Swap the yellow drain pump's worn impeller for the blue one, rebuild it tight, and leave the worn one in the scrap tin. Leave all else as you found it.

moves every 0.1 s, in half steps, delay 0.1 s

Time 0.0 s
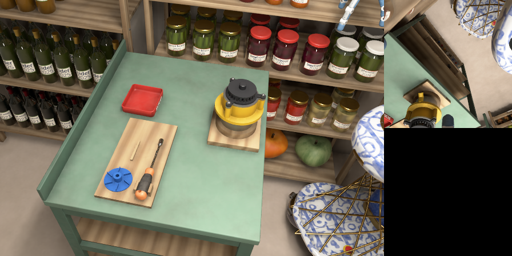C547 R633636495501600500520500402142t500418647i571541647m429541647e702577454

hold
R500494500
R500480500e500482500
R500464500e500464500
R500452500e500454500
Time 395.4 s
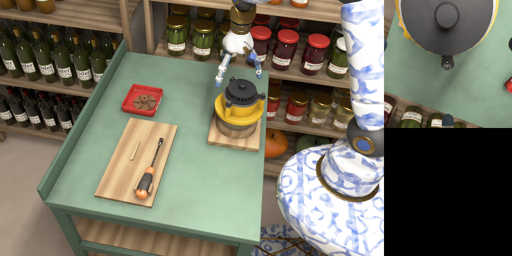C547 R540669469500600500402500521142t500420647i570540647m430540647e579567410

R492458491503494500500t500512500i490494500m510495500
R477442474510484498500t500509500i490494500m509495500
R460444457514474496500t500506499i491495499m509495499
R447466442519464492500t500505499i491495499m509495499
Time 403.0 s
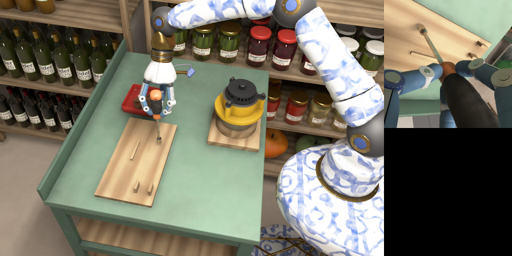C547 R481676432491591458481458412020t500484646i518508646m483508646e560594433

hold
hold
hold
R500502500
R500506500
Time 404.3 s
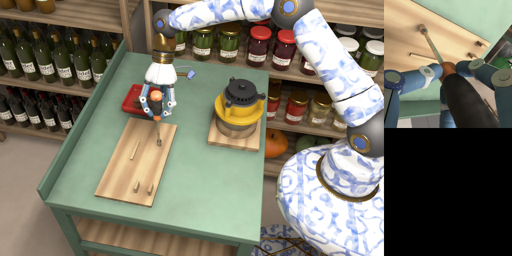C547 R481679432490590457481456412020t500484646i517508646m483509646e560596434

hold
Ri482493491
hold
R501502498510500498500
R500504497525500495500
R499504494536500491500
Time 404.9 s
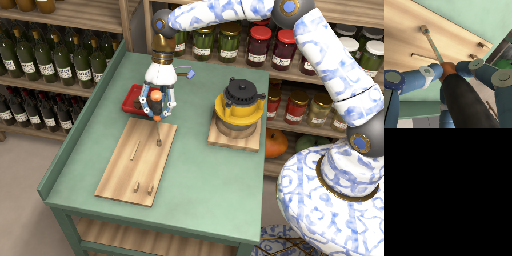C547 R481679432492593465480464409020t500484646i517508646m483508646e559593431

R500502497540500492500
R498504499540502492500m517493491
R500504497542500490500i483494492
R498504496540500489500
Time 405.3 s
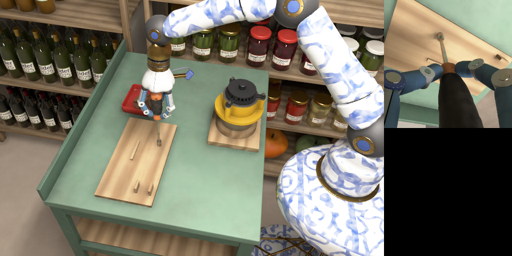C547 R481679432498600492479492403019t500485646i517508645m483507645e556586419

R498506496536500491500
R500506497532500492500t500508496m517495492
R500506497528500494500
R500506500513502497500t500509496m518496493
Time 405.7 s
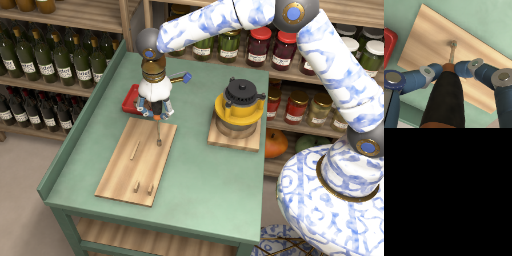C547 R481679432503599514479515403019t500484646i517507645m483507645e553584410

R502504504492500501500
R502504507479500504500
R502506507476500504500
R502506504482500503500
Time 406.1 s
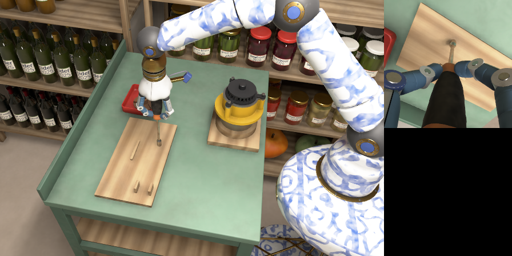C547 R481679432500600504479504402019t500485646i517507645m483507645e554585414

hold
hold
hold
R502474501
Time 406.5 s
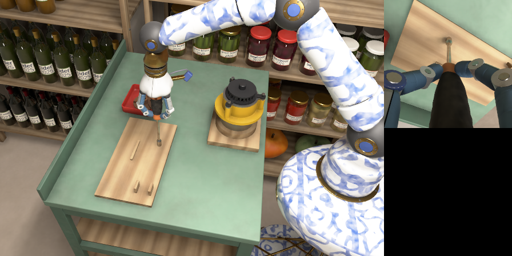C547 R481679432499600500479500402019t500485646i517508645m483508646e555585416

R504438501t500512494i478492488m523493488
R516402500t500513493i476492486m525491486
R528382500
R536374503i475491486
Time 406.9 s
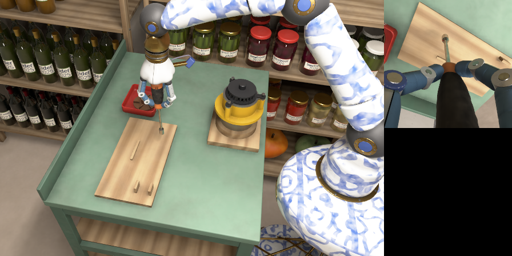C547 R484661432499600500479500402018t500486645i517508645m484509646e561579413

R540376504500498500500t500511494
R542376506i476492487
R547382505498498499500
R573410508498498499500
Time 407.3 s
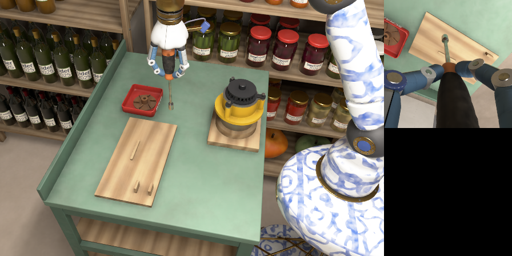C547 R493635433499600500480500402018t500486645i517508645m484509646e571571408

R602448511498496499500
R624482513498496499500
R628504514498496499500
R625512514498496499500i475492486m525491485
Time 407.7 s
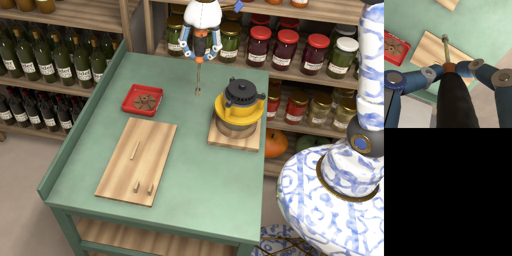C547 R516629436498600499482499402018t500486645i517508645m484509646e589561398

R616512512498496499500
R591510509
R559506507
R527504504
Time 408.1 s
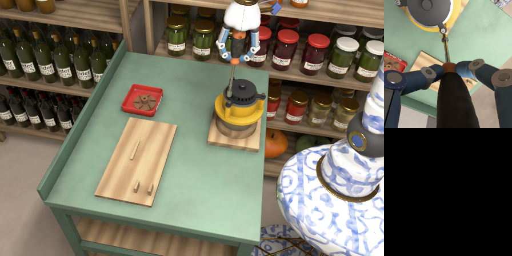C547 R535631438498600499484498401018t500486645i517508645m484509646e599558387

hold
hold
hold
R500500503
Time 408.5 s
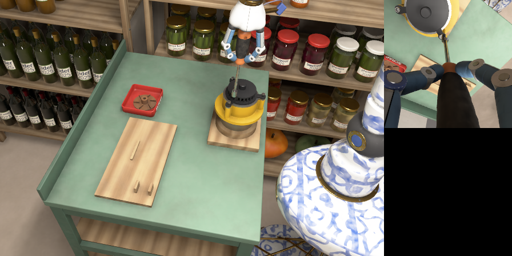C547 R537632438499600498484498401018t500486645i517508645m484509646e599558387

R498504506497500500500
R497508507496500502500
R495508509496500502500
R497506507497500500500t500510495i475493486m525492485
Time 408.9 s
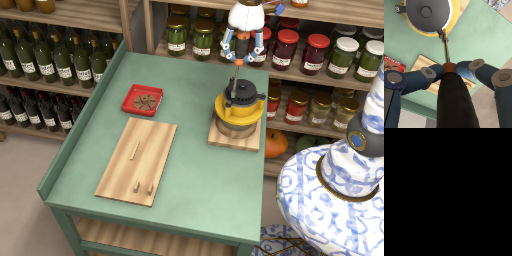C547 R536633439498600496484496401018t500486645i517508645m484509646e598558389

R497506507497500500500
R495508509496500502500
R495506509496500502500
R494506508496500502500
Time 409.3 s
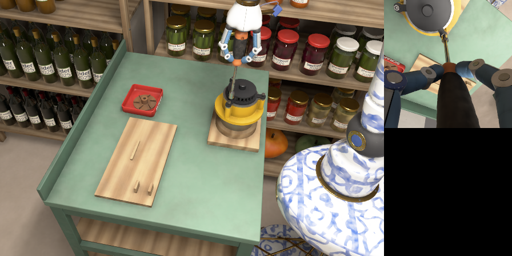C547 R535635441497600494484493401018t500486645i517508645m484509646e597559392

R495506506497500500500
R498508506497500500500
R500510503
R500510500
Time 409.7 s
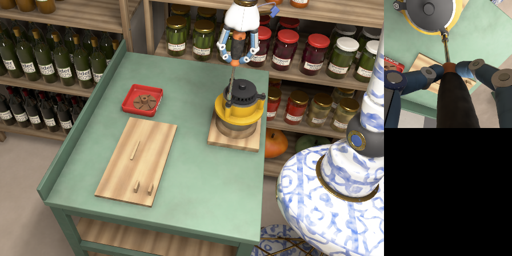C547 R534636442497600491484491402018t500486645i517508645m484509646e596559394

R500510500
R500508500
R500506500
R500504500t500509496i474493486
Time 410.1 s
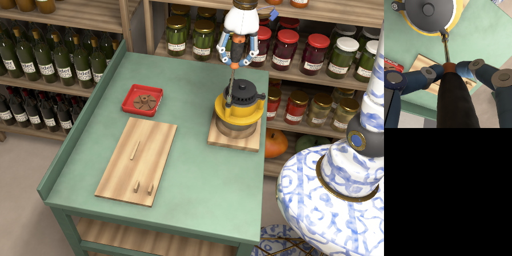C547 R534638442497600492484491402018t500486645i517508645m484509646e596559394

R500504500
R500504500
R500498500
hold
hold
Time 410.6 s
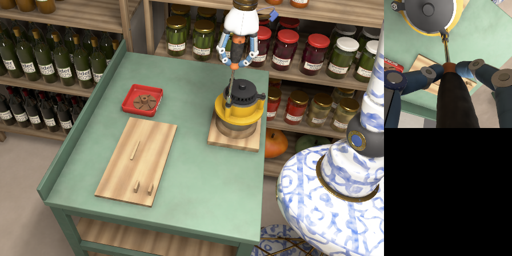C547 R534639442497600492484491402018t500486645i517509645m484509646e596559394

hold
Rm526492485
hold
R500500500i474493485
R500502500
R501504498500512500500
R503504500500554500500
R503504500500594500500
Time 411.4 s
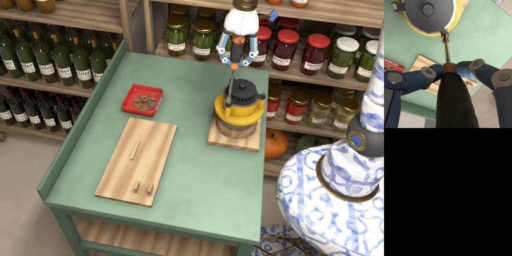C547 R534639442496600492477491403018t500486645i517508645m484509646e596559393

R504504498500612500500
R503504497499614502500
R503502497499616502500
R501504496499616502500t500508496
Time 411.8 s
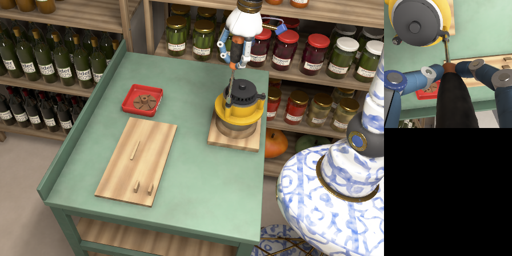C547 R535639442491600497415491449018t500486645i517508645m484509646e599558389

R501504496498616499500
R500504497498614499500
R497504497500614500500
R498504496499616502500
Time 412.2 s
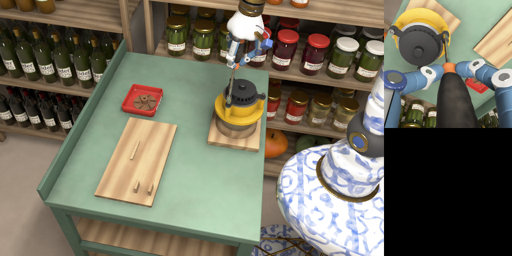C547 R535639441493600504405492529018t500486645i517508645m484509646e600558387

R498504496499616502500
R497504497500614500500
R496504499500614500500
R496504499500614500500
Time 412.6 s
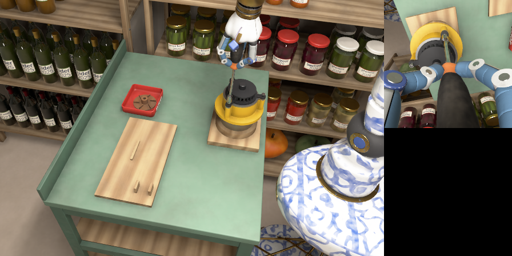C547 R535639441498600509457491590018t500486645i517508645m484509646e598558387

R496504499500614500500
R494504501499616502500
R496504502499616502500
R497504503500616500500t500507497i473494485
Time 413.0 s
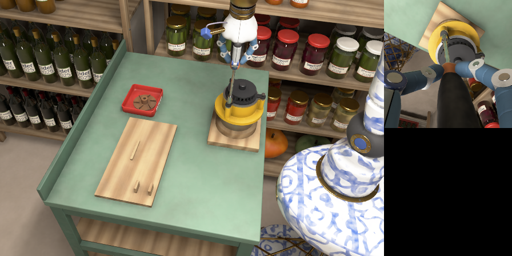C547 R534639441505600507537492592018t500486645i517508645m484509646e595559391

R497504503500614500500
R497504503500614500500
R497504503500616500500
R497502503500602500500e495504516
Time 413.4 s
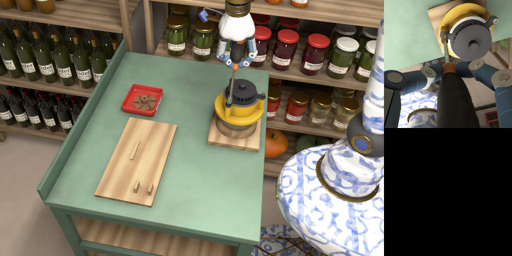C547 R534639441509600501593491535018t500486645i517509645m484509646e592560394

R500494503500560500500
R502488501500506500500
R501490498500444500500
R501494496500400500500
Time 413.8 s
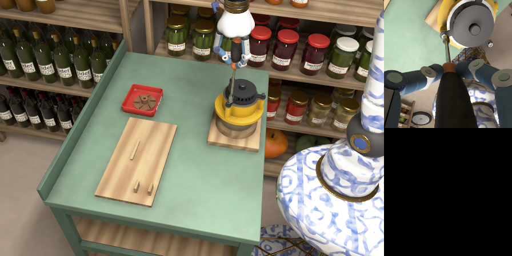C547 R534638441509600499599491508018t500486646i517509645m484509646e593560394

R501498496500380500500
R503498497500378500500m526493485
R504498498501378498500
R503498500502378501500
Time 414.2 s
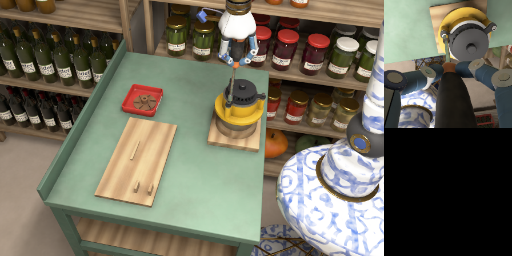C547 R534637441507600506559491580018t500486646i517509645m484509646e595559391

R504500498500378500500
R506498499500378500500
R504498501500378500500t500507497
R503498503501378498500
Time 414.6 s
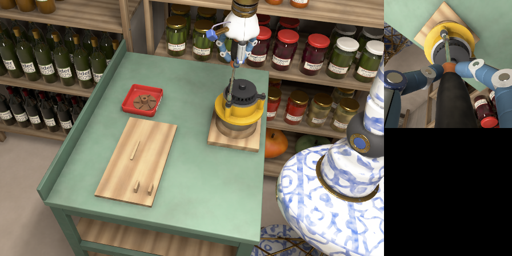C547 R535637441499600509475491596018t500486646i517509645m484509646e599558387

R503500503501376498500
R502500504500376500500
R502500504500378500500
R502498504501378498500
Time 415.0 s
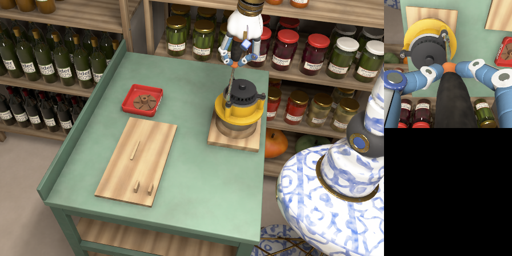C547 R535637441492600505409491541018t500486646i517509645m484509646e600558386

R500498503501378498500
R499500504501378498500
R499500504500378500500
R497500503500376500500i473495485
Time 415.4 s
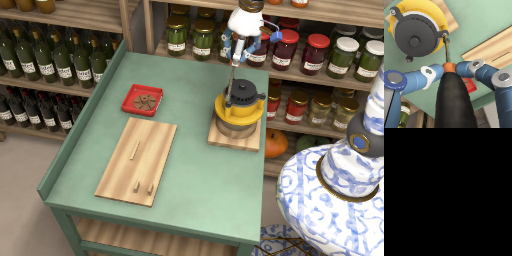C547 R535637442491600497411491455018t500486646i517509645m484509646e598558389

R497500503501376498500t500506497
R496500502501378498500
R496498502500378500500e491506526
R497500500500392500500
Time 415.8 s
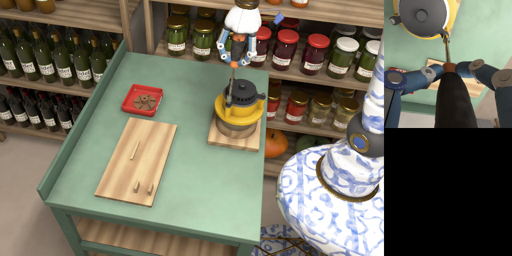C547 R534637442497600491480491402018t500486646i517509645m484509646e595559394

R500500500500436500500m527493485
hold
hold
hold
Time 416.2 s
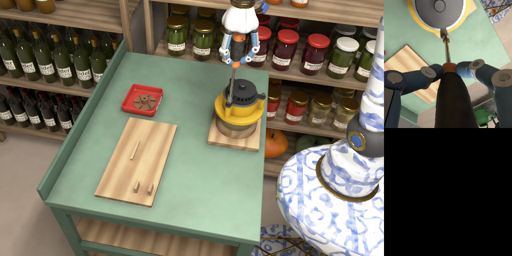C547 R534637442500600491519491402018t500486646i517509645m484509646e595560396

R499508502502500501500m527493484
R499514502504508501500
R502510501503550500500
R504504498502594501500
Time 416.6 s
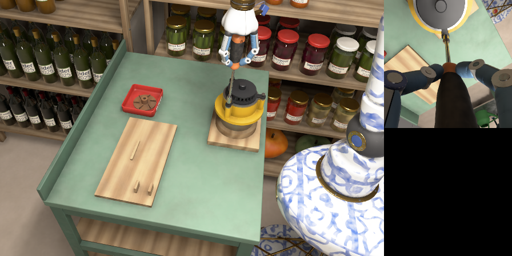C547 R534639442499600492513492401018t500486645i517509645m484509646e595560395

R504504498499618502500
R503504497499624502500
R504504498500624500500
R503504497500624500500
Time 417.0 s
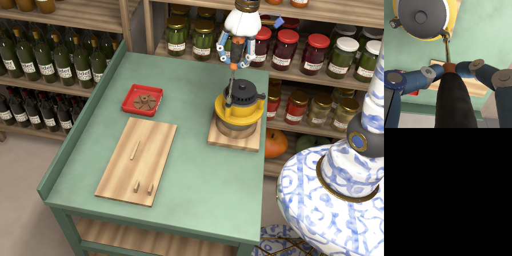C547 R534639442493600496436493424018t500486645i517509645m484509646e598559390

R503504497499626502500
R500504497499624502500
R500504497499624502500
R500504497497624500500
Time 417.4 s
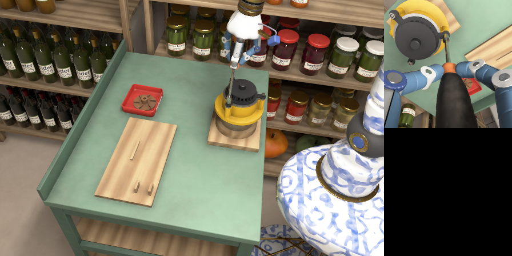C547 R535639442492600503400492503018t500486645i517509645m484509646e599558387

R498504496497624500500
R497504497500624500500
R497504497500624500500
R497504497499624502500
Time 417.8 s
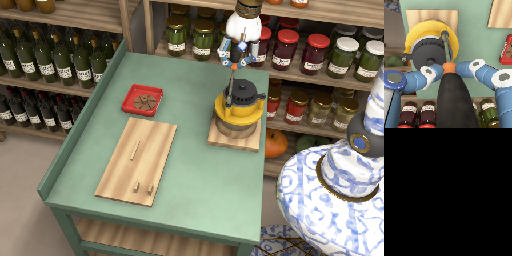C547 R534639441497600508440492579018t500486645i517509645m484509646e598558387

R496504499499624502500t500505498
R496504499499624502500
R497504500499624502500
R496504502499624502500
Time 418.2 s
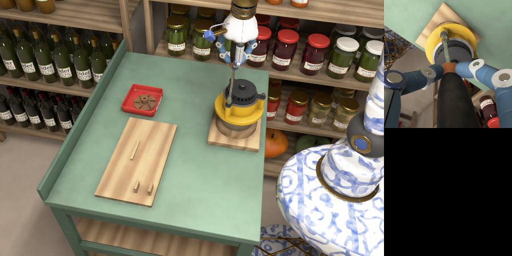C547 R534639441503600507524492597018t500486645i517509645m484509646e596559390

R497504503498624499500
R497504503498624499500
R497504503499624502500
R497504503499616502500
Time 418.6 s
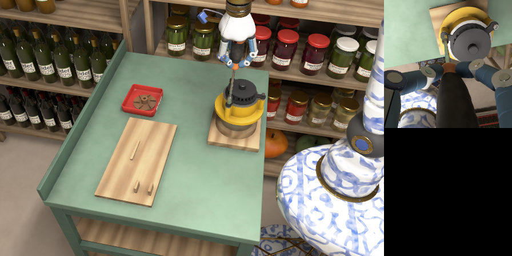C547 R534639441508600501591492541018t500486646i517509645m484509646e593560393

R500496503500574500500
R500490500500522500500
R501488498500458500500i473494485
R501492498501406498500
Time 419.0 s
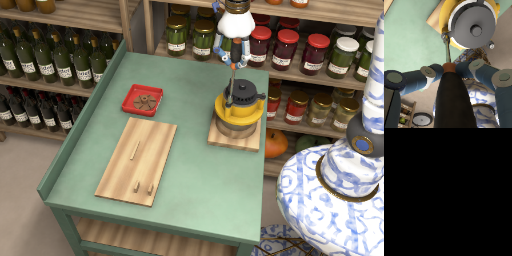C547 R533638441507600498600493505018t500486646i517509645m484509646e592560393

R501496498501382498500
R501498496500378500500
R504500495500378500500
R504500498500378500500
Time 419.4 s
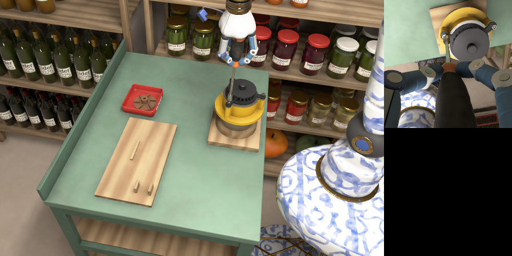C547 R534637441506600505563493577018t500486646i517509645m484509646e595559390

R506500499501378498500
R504498501501378498500
R503498500500378500500
R502498501500378500500
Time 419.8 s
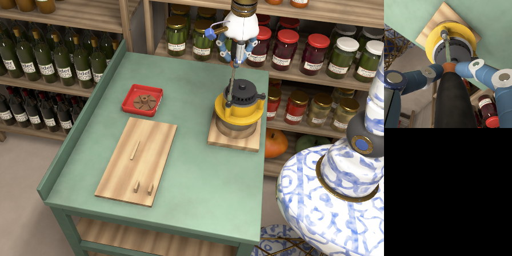C547 R534638441500600508479492598018t500486646i517509645m484509646e598558387

R503500503500378500500
R505500504501376498500
R502500504501376498500
R502498504501378498500
